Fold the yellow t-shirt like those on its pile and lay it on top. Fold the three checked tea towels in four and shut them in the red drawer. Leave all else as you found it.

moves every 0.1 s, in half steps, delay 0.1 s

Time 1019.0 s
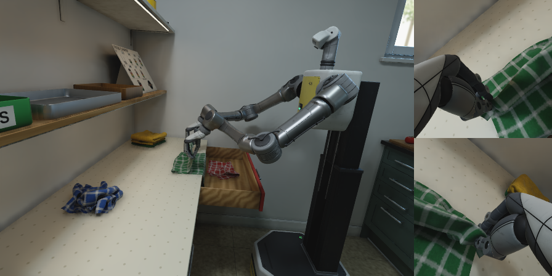C515 R479608608505600500400505507000t518546633i525558636m507556635r489551631e578560654 L484605539504600500600496498000t518455634i525442636m507443636r489449631e563567470

R479474498501504508500t504533482 L476468500501502508500t501491497
R481476498501504508500t504533482 L475468498501502508500t501491497
R481476498501502508500t504533482 L475470498500502509500t501491497
R480474500501502511500t504533482 L477470497500502509500t501491497
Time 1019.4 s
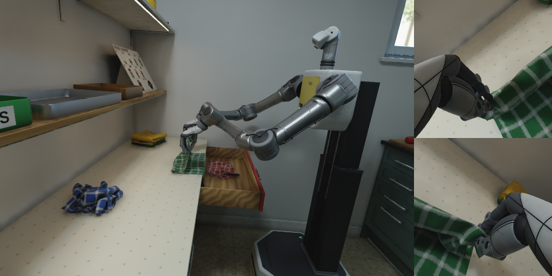C515 R474603608498600500400498510000t518546633i525558636m507556635r489551631e576559653 L478598539498600501600502497000t518455634i525442636m507443636r489449631e561564470

R480472500501502511500t504533482 L475470498500500509500t501491497
R481474498501500508500t504533482 L475470498501500508500t501491497
R481472498501500508500t504533482 L476470500501500508500t501491497
R481472498501500508500t504533482 L475470498500500509500t501491497
